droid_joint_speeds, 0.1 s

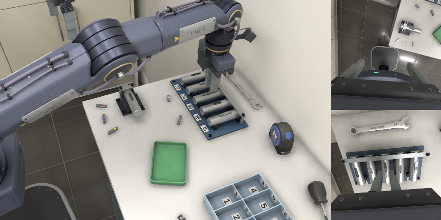R joints 1 69 10 29 -30 84 17, 686 -209 74, 0 0 -100, -17 -99 0, 18. L joints -41 23 0 92 -15 78 46, 378 8 256, 0 0 -100, 0 -100 0, 110. Torso joints 522. Camera 199 -710 699, 38 57 -73, 84 -54 2

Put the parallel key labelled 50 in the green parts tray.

[0.00, 0.02, 0.00, -0.02, 0.00, 0.00, 0.00, 0.84, 0.00, 0.00, 0.00, 0.00, 0.00, 0.00, 0.00, 0.00, 0.000]
